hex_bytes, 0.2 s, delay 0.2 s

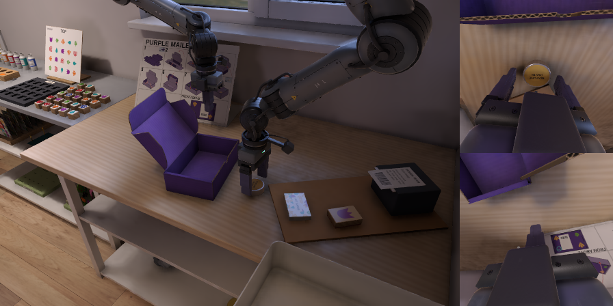R -86 495 1033, 0 100 0, -91 0 42, 0. L 52 586 739, 0 100 0, 54 0 84, 81. Base. Camera 619, -2 55 83, 100 3 0

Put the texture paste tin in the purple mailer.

800800800800800800FFF7FF8028268008008003F4800800800
